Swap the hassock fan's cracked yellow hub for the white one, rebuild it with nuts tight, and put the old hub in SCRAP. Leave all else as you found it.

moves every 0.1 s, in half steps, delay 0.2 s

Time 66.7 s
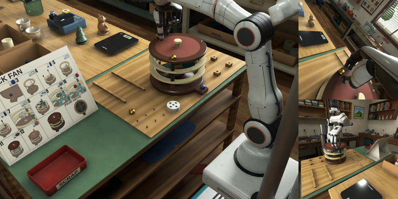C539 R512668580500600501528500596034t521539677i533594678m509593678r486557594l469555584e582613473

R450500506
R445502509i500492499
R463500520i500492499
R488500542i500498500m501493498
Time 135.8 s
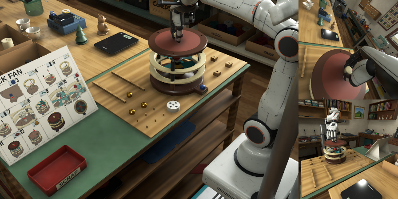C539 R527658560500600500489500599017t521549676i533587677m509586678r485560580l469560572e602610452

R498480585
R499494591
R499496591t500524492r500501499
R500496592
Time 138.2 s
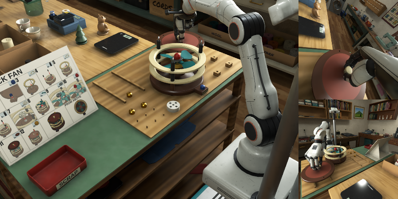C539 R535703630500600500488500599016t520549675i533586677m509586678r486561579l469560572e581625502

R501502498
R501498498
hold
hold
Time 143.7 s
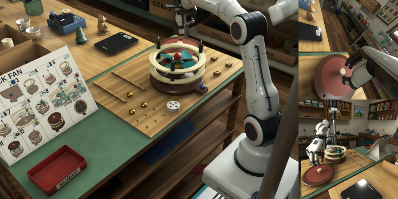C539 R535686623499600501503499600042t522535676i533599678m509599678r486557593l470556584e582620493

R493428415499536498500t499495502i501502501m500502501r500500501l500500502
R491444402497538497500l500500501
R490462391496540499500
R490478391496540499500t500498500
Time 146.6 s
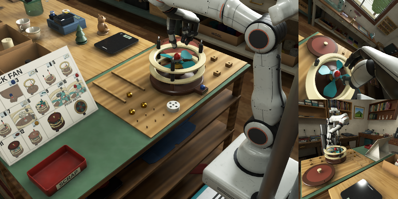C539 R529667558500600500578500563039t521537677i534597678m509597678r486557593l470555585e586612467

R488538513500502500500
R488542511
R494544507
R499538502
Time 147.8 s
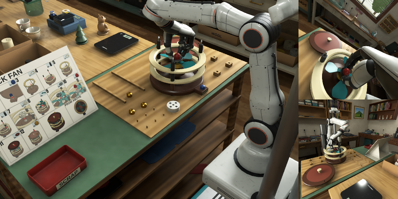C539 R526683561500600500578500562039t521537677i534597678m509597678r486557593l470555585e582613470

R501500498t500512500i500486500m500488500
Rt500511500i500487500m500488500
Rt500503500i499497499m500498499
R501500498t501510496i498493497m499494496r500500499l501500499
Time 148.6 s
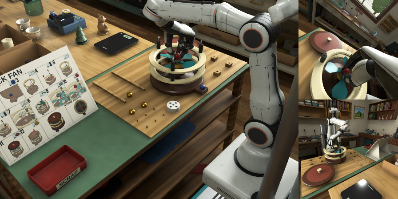C539 R526684561500600500578500562018t522548675i534585678m509589678r486557590l470555581e582613470

Rt504538484i495478492m498478491r500500496
Rt505542481i495476490m498476489r499501496l500501497
Rr499501496l500501497
Rr499501496l500501497
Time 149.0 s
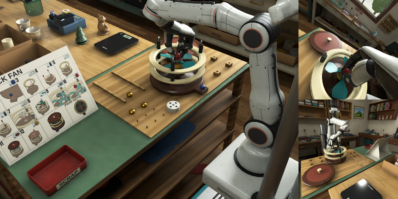C539 R526684561500600500578500562017t522548675i535585678m509588678r486557586l470557577e582613470

Rr500501496l500501497
hold
Rr500502498l500501498
hold
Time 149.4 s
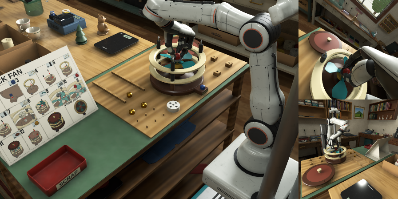C539 R526684561500600500578500562017t522548675i535585678m510588678r486559581l469558573e582613470

hold
R501498498500496500500r499502499l500501499
R501498498500480500500
R502498499502464501500
R501498498502458501500
R501498498502456501500
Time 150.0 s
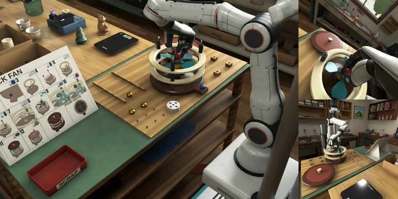C539 R526684561500600500572500569017t524548676i535585678m510587678r485561580l468560572e586612467

R500498500502456501500
R498498499502456501500t496543480i494475490m499480490
R498498499502454501500
R498498499502454501500t492542481m499482491
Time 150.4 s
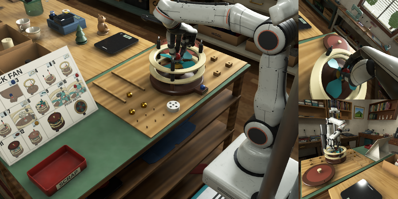C539 R527684561500600500547500588015t531549675i536586678m509585677r485561580l468560572e594610460

R498498499502454501500
R498498499502454501500t489541481i495473489
R498498501502454501500t488540481i495472489
R498498501502454501500t486539482
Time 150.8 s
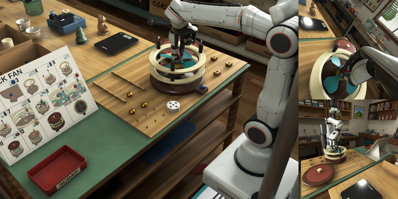C539 R527684560500600499516501599014t533550675i534588679m506583677r485561580l468560572e601610454

R498498499502454501500
R500498500502454501500t485540481i496472489
R502500501502456501500
R506500502501460502500t494540482i496477491m501477489
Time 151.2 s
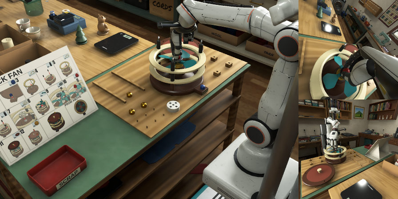C539 R526684560501600499483501598015t526550675i534586678m506587678r485561580l468560572e604610450

R507498504501476502500i495480492m501475488
hold
R507500504502498501500t502541481i495483492
R509500505
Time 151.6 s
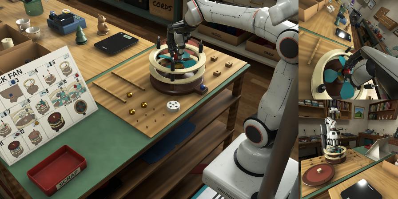C539 R526683560500600500460500592015t516549675i535581677m508589678r485561580l468560572e604610448

Rt505541481
R502500501500500500500
Rt506541482
hold
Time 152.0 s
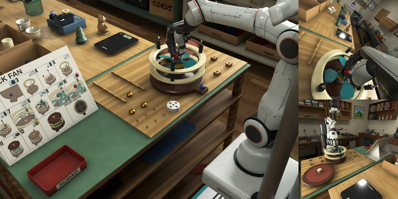C539 R526683560500600500459500591016t515549675i534581677m509590678r485561580l468560572e604610448

Rt509541482
R502500501
hold
Rt510542481
hold
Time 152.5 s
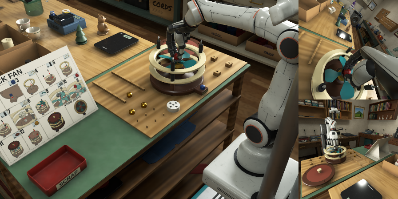C539 R526683560500600500459500591015t514549675i534580677m509590678r485561580l468560572e604610448

Rt511542481m498473487
hold
Rt512542481i496483493r501500499
Rr502500499
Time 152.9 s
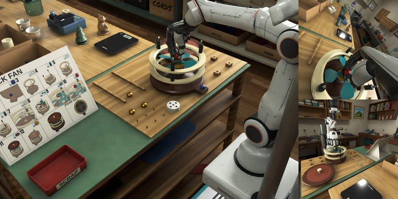C539 R526683560500600500459500591016t515549675i534581677m508590678r485561580l468560572e604610448

R500500500r501501500
R502500501t505524492i498490496m500485494l499500500
R507500504t499502500i500499500m500499500r499500500
R509500505t498499500i500500499m500501500l500500501
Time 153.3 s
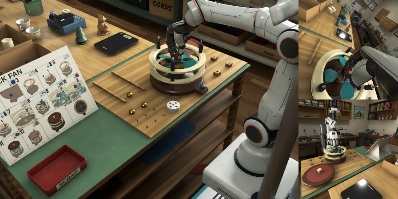C539 R526683560500600500459500591016t517548675i534582677m508589678r487561579l468560572e604610448

Rt498499499i499501499m500502500l501500500
R508500502t498499499i499501499m500502500
R506500502500502500500t498499499i499501500m500503500
Rt500492500i499509500m500507500r500499502l500499502
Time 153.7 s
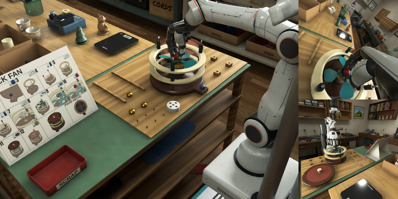C539 R526683560500600500459500591022t517545675i534585677m508592678r486561579l468560572e604610448

Rt503491501i499511501m501505500r500497509l502496505
Rt505492502i499512501m501502500r499499507l501497508
Rt504498501i500504501m501499500r499499504l502496506
Rr500497505l501499507
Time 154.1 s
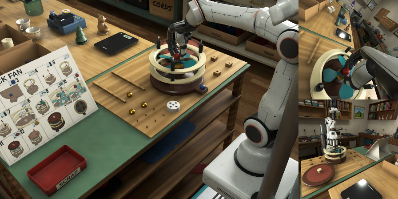C539 R527684560500600500460500592039t519537676i533596678m508597678r486559586l469556577e604610448

Ri501498500r500497505
R500498500500510500500r500499506
R500498500500532500500i500499500r500500503l500501502
R500498500500550500500r500501502
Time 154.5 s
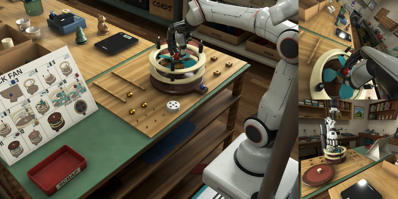C539 R527683561500600500463500593038t521537676i534596678m509596678r486556592l470555584e604610448

R500500500500560500500
R498500501500570500500
R498500501501578498500
R498500501501580498500
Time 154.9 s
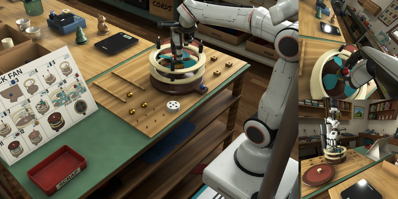C539 R527683561499600500508500600038t521537676i534596678m509596678r486557593l469556585e602610453

R493500510499568498500
R482500534499538498500
R487502538
R516502509
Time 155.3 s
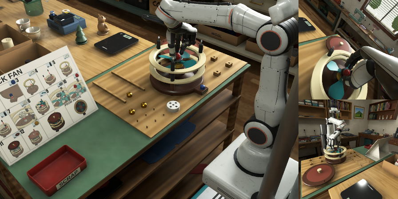C539 R525683564499600501552499585038t521537676i534596678m509596678r486557593l469556585e590611464

R541500481
R551498469
R542500464
R508500457t496506499
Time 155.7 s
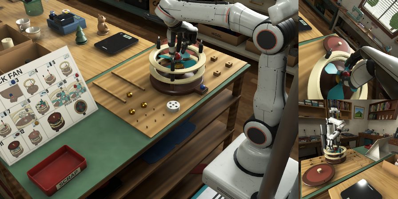C539 R530683562499600501552500585042t524532677i534596678m509596678r486557594l469556585e593610461

R477498458t499503500
R460498488t500501500
R453502518t501500500
R446502528i500494499
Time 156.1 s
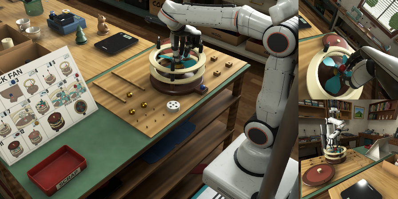C539 R528683556500600502553499585039t520538676i534601679m509596678r486557594l469556585e595610459

R461502533i500493498
R492502541i500498499m501494498
R524500538i500501500m500495498
R543496508m500499499
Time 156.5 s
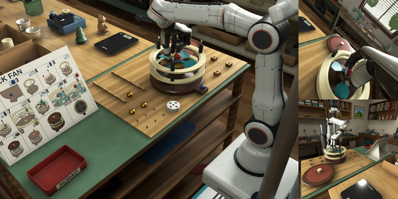C539 R521684564501600500552499585036t521538676i534594677m509596678r486557594l469556585e587611466

R550498479
R553498469t499500500m500501501
R544498465
R508498457t495506499
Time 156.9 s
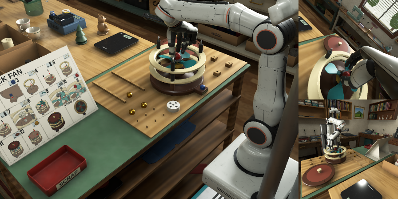C539 R530684562499600500552500585042t524533677i534596678m509595677r486557594l469556585e593610461

R474500459t499502500
R457500490
R451500517i500498500
R449502527t501500500i500493499
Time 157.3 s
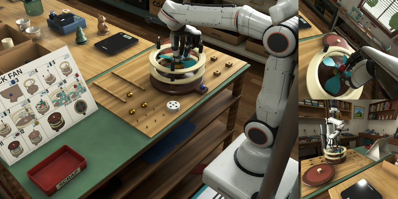C539 R528683557500600502553499585040t520538677i534602679m509596678r486557594l469556585e595610459

R461502533i500494499
R492502543i500499500m500493498
R524500538m500494498
R545496509i500501500m500499499
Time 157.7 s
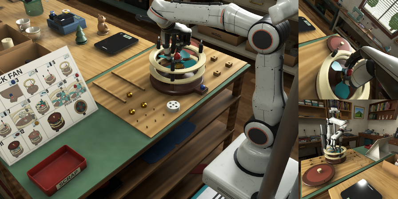C539 R521684564501600500552499585036t521538677i534594678m509596678r486557594l469556585e587611466

R549496481m500501500
R553498469
R542500464t495504499
R508498457t496506499
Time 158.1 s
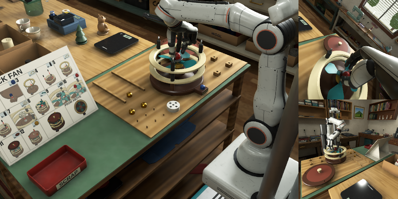C539 R530684562500600500552500585042t524533677i534595678m509595678r486557594l469556585e593610461

R476498460
R459500490t500501500
R451502517t501499500
R446502528i500493499
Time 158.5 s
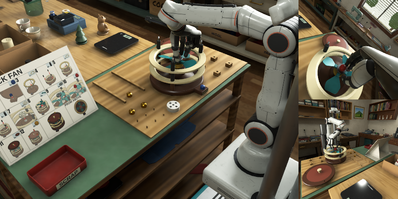C539 R528683557500600502552499585039t521538676i534601679m509596678r486557594l469556585e595610459

R459500532i499493499
R492500543i500498500m501494499
R526498539i500501500m500494499
R545498509m500498500
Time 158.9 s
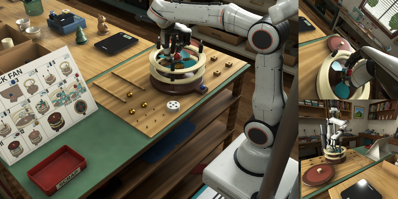C539 R521684564501600500552499585037t521537676i533594678m509597678r486557594l469556585e587611466

R549498481m499500500
R551498469m500501500
R542498464t494504499
R508498457t496506499
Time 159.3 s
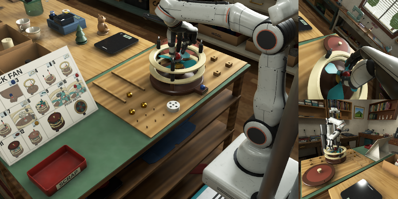C539 R530684562500600500552500585041t524533677i534596678m508595678r486557594l469556585e593610461

R476498460t499502500
R457500492
R451502519t501499500
R446502528i500493499
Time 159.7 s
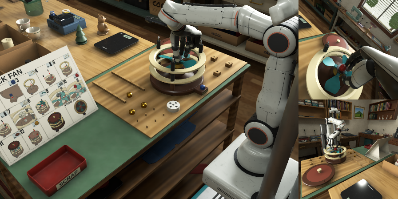C539 R528683557500600501552499585039t520538677i534601679m509595678r486557594l469556585e595610459

R459500532i500494499
R492500541i500499500
R526498539m500495498
R545496509m500499499
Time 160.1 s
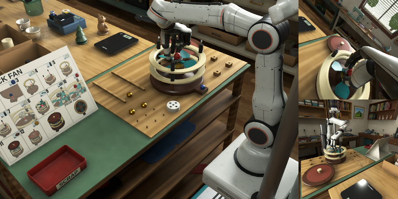C539 R521684564501600500552500585037t521537676i534594678m509596678r486557594l469556585e587611466

R549498481m500501500
R551498469t499501500m500501501
R541498466t495505500
R508498457t496506499
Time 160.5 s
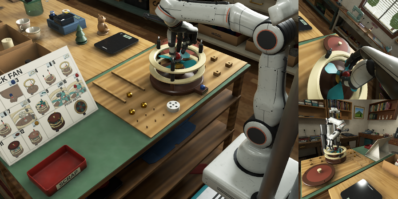C539 R530684562500600500552500585042t524533677i534595678m509596678r486557594l469556585e593610461

R474500459t499502500
R457500490
R451500519t501499500
R446500528i500493499
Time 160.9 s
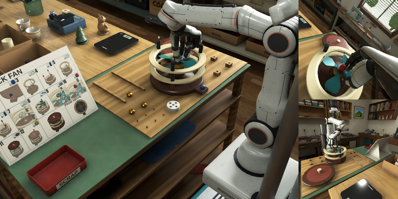C539 R528683557500600502552499585039t520538677i534601679m509596678r486557594l469556585e595610459

R461500533i499493499
R494500542i500499500m500494498
R524498538m500495498
R543498510m500499499
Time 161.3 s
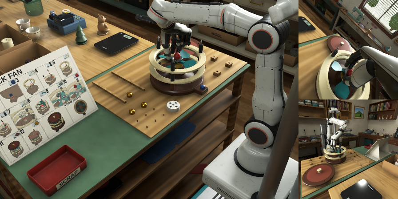C539 R521684564501600500552500585037t521537677i533594678m509596678r486557594l469556585e587611466

R549498481i500501500
R553498469m500501501
R547498474
R527498487t496506499
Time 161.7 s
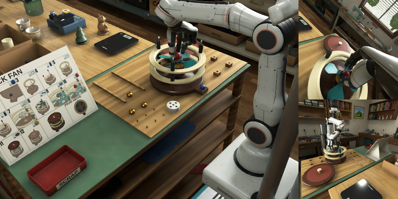C539 R530684562500600500552500585042t524532677i534595678m509595677r486557594l469556585e593610461

Rt499503500
Rt500501500
hold
R496498491t501499500
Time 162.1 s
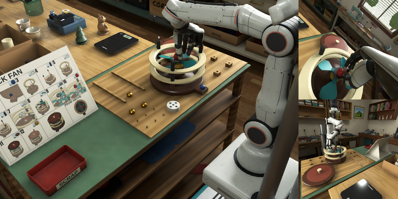C539 R534684561500600501552500585037t521538677i534596678m509596678r486557594l469556585e596610458

R482498470
R467498463
R459498490498500499500
R453500518
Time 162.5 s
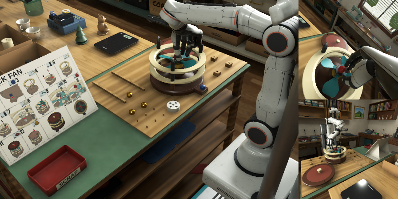C539 R530683556500600501552499585039t521537677i534598679m509596678r486557594l469556585e596610458

R448502529i500493499
R461500533i500493499
R492500543i500498500m501493498
R526500539m500494498
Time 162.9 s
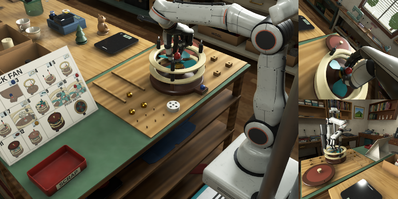C539 R521683561501600500552500585039t521537677i534595678m509600679r486557594l469556585e587611465

R545498509i500501500m500499499
R549498481i500501500
R552498471
R541498466t495504499
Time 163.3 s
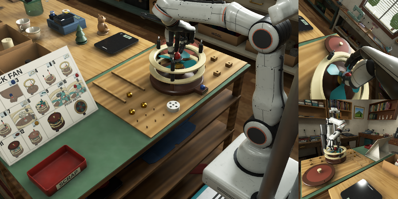C539 R528683564500600499552501585040t525534677i534595678m509595677r486557594l469556585e591611463

R508498457t496506499
R476498460t499502500
R459500490
R451500519
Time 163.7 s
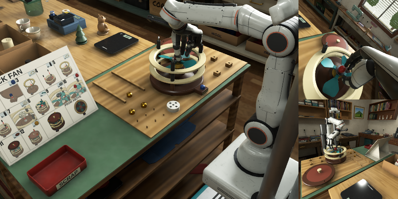C539 R530683556500600500552500585038t520538676i534598679m509596677r486557594l469556585e596610458

R448502529i500493499
R461500533t501500500i499493499
R492500543i500498500m500494499
R524498538i500501500m500494499
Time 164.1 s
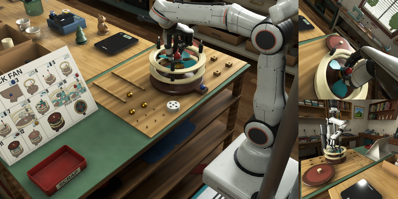C539 R521683562501600500552500585038t521538677i534595678m509599679r486557594l469556585e587611465

R545498509m500499500
R551498482i500501500
R553498469
R542498464t494504499m500501500
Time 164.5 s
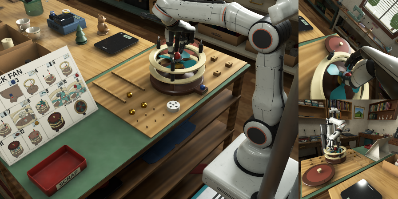C539 R528683564500600499552501585040t526534677i534596678m509595678r486557594l469556585e591611463

R508498457
R476500462
R459500492t501500500
R451500519t501500500
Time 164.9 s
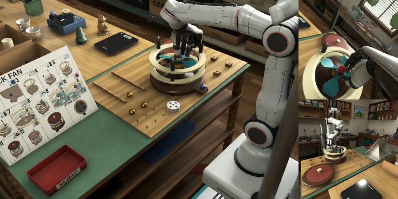C539 R530683556500600501552500585038t520538677i534597679m509596678r486557594l469556585e596610458

R446500528i500494499
R462500531i500494499
R492500541i500499499m501494498
R524500540m500494499
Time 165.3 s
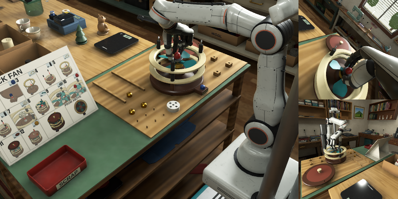C539 R521683561501600500552500585039t521538677i534595678m509600679r486557594l469556585e587611465

R545498511i500501500m500498500
R550498479m500500501
R551496469m500501500
R541498466t495504499
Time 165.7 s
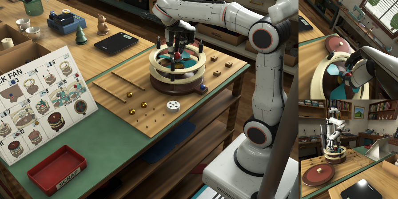C539 R528684564500600499552501585040t526534677i534596678m509595678r486557594l469556585e591611463

R508498457t496505499
R476500460
R459498490t501500500
R451500519t501500500
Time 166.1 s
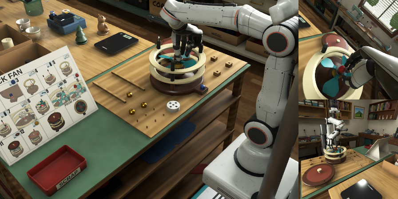C539 R530683556500600501552500585038t520538676i534597678m509595678r486557594l469556585e596610458

R446502528i500493499
R464500523i499493499
R507500510i500498500
R540500499i500501500m500494498
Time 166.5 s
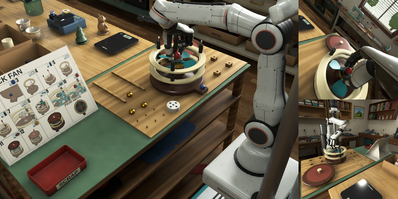C539 R521683561501600500552500585039t521538676i534595678m509600679r486557594l469556585e588611465

R530498496m500495499
Rm500499500
R500498500
Rm500502500
